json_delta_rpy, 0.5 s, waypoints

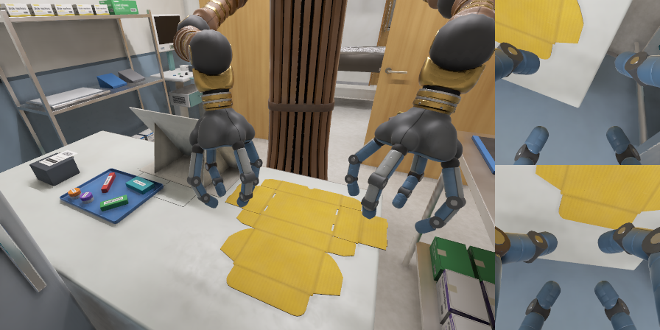R 939 -168 221, 28 13 -95, 66 70 29, 65, tips 0 -42 179, 43 0 179, 0 42 179, -42 0 179. L 951 139 232, 25 -24 -94, -68 65 -34, 109, tips 0 65 179, 65 0 179, 0 -64 178, -64 0 178. Base. Camera 1352 -46 549, -84 -17 -52, -17 98 -4

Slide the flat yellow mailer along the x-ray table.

{"right": {"position": {"x": -0.7, "y": 2.2, "z": 0.9}, "rotation": {"roll": -0.1, "pitch": -0.1, "yaw": 0.0}, "grip": 0.34, "thumb": {"thumb_x": 0.0, "thumb_y": -0.2, "thumb_z": 0.0}, "index": {"index_x": 0.4, "index_y": 0.0, "index_z": 0.1}, "middle": {"middle_x": 0.0, "middle_y": 0.4, "middle_z": 0.1}, "ring": {"ring_x": -0.4, "ring_y": 0.0, "ring_z": 0.1}}, "left": {"position": {"x": -0.6, "y": 2.3, "z": 0.3}, "rotation": {"roll": -0.1, "pitch": -0.1, "yaw": 0.0}, "thumb": {"thumb_x": 0.0, "thumb_y": 0.2, "thumb_z": -0.4}, "index": {"index_x": -0.3, "index_y": 0.0, "index_z": 0.1}, "middle": {"middle_x": 0.0, "middle_y": -0.3, "middle_z": 0.0}, "ring": {"ring_x": -0.3, "ring_y": 0.0, "ring_z": 0.0}}, "base": {"forward": -46.3, "left": 128.1, "turn_left": -9.2}}
